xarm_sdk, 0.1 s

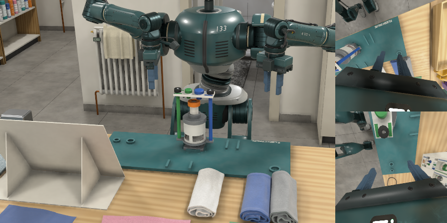R 434 -138 268, 1 0 -100, 99 13 1, 88. L 440 274 257, 0 -1 -100, 52 85 0, 34. Base. Camera 2061 303 886, -89 -22 -40, -22 98 -4
right.set_servo_cartesian([434.3, -138.1, 268.1, 179.5, -0.1, 97.3])
right.set_gripper_position(681)
left.set_servo_cartesian([439.7, 273.8, 256.8, -179.7, 0.1, 148.4])
left.set_gripper_position(259)
base.move(0.0, 0.0, 0.0)

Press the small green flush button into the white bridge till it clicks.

right.set_servo_cartesian([440.1, -191.0, 265.3, 179.6, 0.1, 97.3])
right.set_gripper_position(704)
left.set_servo_cartesian([439.7, 273.8, 256.6, -179.8, 0.1, 148.4])
base.move(-0.2, 0.1, 0.0)
